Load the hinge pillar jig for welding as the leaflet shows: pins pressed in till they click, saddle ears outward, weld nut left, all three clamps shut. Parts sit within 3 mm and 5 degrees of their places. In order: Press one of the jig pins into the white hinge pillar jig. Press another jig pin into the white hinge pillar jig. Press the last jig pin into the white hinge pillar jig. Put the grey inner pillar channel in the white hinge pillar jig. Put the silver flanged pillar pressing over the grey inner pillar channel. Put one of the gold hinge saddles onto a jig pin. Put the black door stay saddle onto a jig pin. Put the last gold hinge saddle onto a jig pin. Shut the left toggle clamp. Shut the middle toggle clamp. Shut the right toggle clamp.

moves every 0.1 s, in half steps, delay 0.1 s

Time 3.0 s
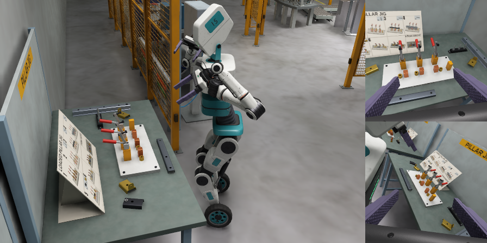C529 R505685803460536416410467529128e516725895 L494697676420560501487481597128e599708654

hold
B500500503
B501500510
B502500520
B503500531
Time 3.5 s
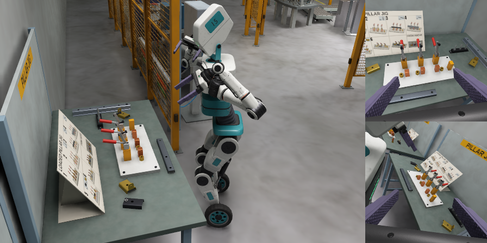C529 R504685801462536415409467526128e512725893 L497697674420560499484481597128e602708655

L502500499 B504500541
R499500498 B505500550
B505500557
B506501563
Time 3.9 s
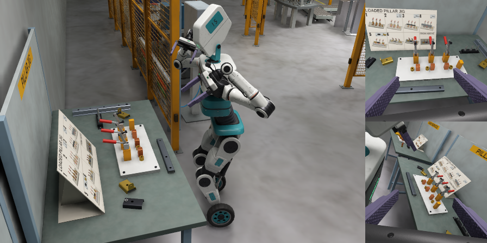C529 R499685792473536411407467515128e499725886 L508697666420560489473481594128e613708659

B507501569
L501500497 B507500574
B507500577
B507501578
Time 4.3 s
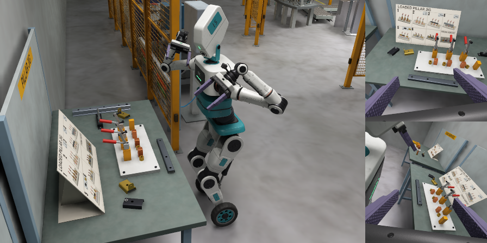C529 R494685777493536407406467494128e474725869 L530697654425560472453481586128e634708670

B507501578
B507501577
B507500575
B507500571
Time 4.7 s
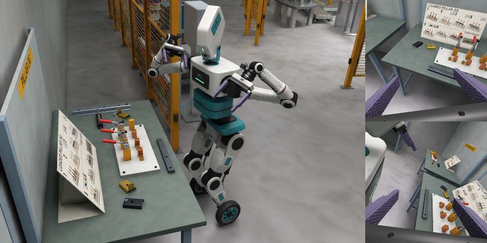C529 R493685756518536409410467470128e447725836 L560697648435559453432481571128e658708693

B506500566
B505501560
B505500552
B504500543
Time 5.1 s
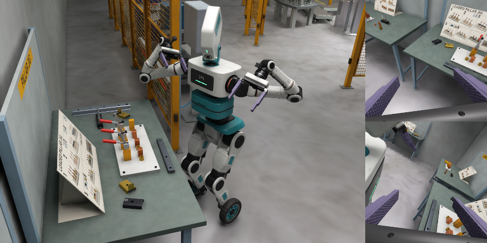C529 R495685743533536413417467455128e437725818 L580697648444559443421481558128e667708707

L496500500 B503500534
B502500525
B502500515
R499500503 L498500501
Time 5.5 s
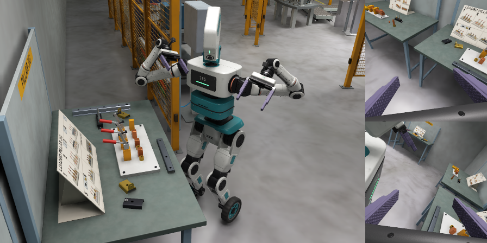C529 R497685736541536416422467447128e432725801 L590697650450560437416481550128e673708719

hold
hold
hold
hold
R472508504504512500495
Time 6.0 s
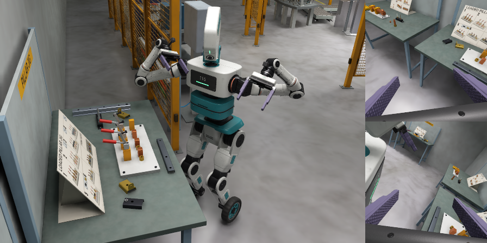C529 R497685736541536416422467447128e432725802 L590697650450560437415481550128e673708719

R440516508507524501487
R414522513511534499500
R397528516512542498489
R391530517512546498500
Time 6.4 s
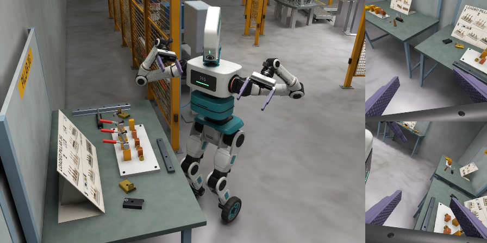C529 R482689738524541412412471462107e433728813 L590697650450560437416481550128e673708719

R389530518514546497492e516504571
R388532521513546495500e522500572
R389532523513546495492e524496576
R391532522513544495500e521494559
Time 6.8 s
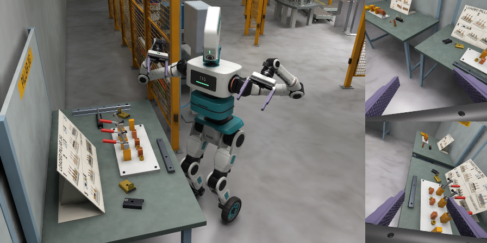C529 R461695742499549413404476487099e436729824 L590697650450560437416481550128e673708719

R393534521512544493493e519496547
R394538522511544491500e517500534
R394542524511544491492e516498537
R399544524510544492500e515500531
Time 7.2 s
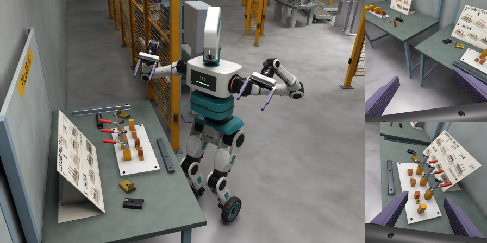C529 R437703746475557422403481517084e440729834 L590697650450560437416481550128e673708719

R401548523509542491493
R402552522508540489500
R405554523506540490493
R408558524506540490500
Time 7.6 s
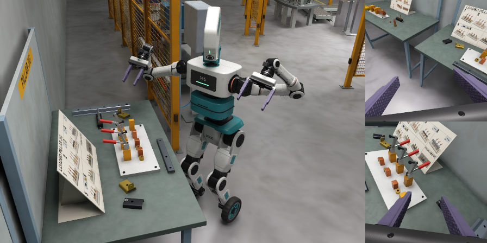C529 R415713751458565436412486545069e443729839 L590697650450560437416481550128e673708719

R410560523504538491494
R411562522504538491500
R413564521503538489493
R415564520501536490500
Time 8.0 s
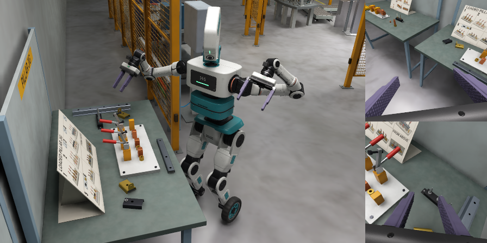C529 R393728756447572455429491570049e444729840 L590697650450560437415481550128e673708719

R416562521501536490493e493508483
R416562521500536488500
R417564519499536489494
R420568517499534489500
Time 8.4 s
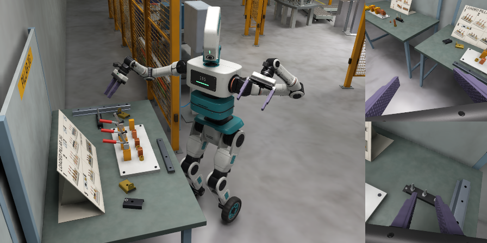C529 R374742761443577471450496587036e442731835 L590697650450560437415481550128e673708719

R426572516498532492500
R441580512497526495500
R460586506498518497500
R480576502499508498500
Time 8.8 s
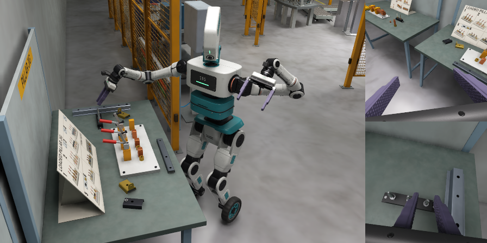C529 R361756764444581482468499595037e441734830 L590697650450560437415481550128e673708719

R495558498500502500497
R501532497
hold
hold
